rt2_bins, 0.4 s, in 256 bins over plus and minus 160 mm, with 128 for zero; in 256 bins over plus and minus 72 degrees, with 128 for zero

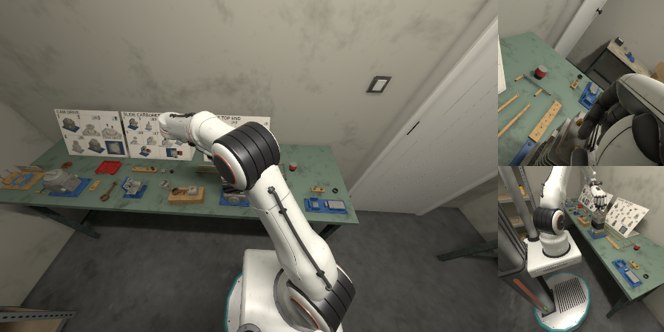R 532 290 1042, 0 -16 -99, 8 -98 16, 4, tips 23 48 154, 26 84 157, 9 62 94, -15 60 81, -31 58 73. Base. Head 3 49. Camera 19 163 1634, 65 3 -76, 5 -100 0

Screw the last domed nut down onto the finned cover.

0 129 127 127 143 130 185 248 128 129 128 128 128 128 128 128 132 129 126 133 128 127 134 128 128 128 128 128
